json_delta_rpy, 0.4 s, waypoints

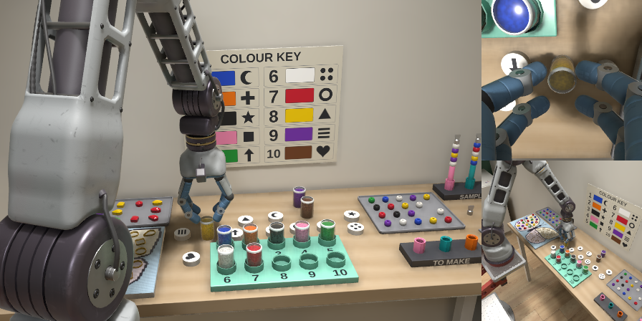R 688 -171 64, 1 -1 -100, 3 100 -1, 25, tips 19 -20 146, 18 20 146, -18 21 146, -18 -20 146. Camera -155 -170 537, 92 -8 -39, -10 -99 -3

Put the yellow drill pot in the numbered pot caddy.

{"arm": {"position": {"x": -0.3, "y": -0.2, "z": -25.4}, "grip": 0.08, "thumb": {"thumb_x": -0.3, "thumb_y": 7.3, "thumb_z": 0.0}, "index": {"index_x": 0.0, "index_y": -7.2, "index_z": 0.0}, "middle": {"middle_x": 0.0, "middle_y": -7.3, "middle_z": 0.1}, "ring": {"ring_x": 0.0, "ring_y": 7.8, "ring_z": 0.1}}}
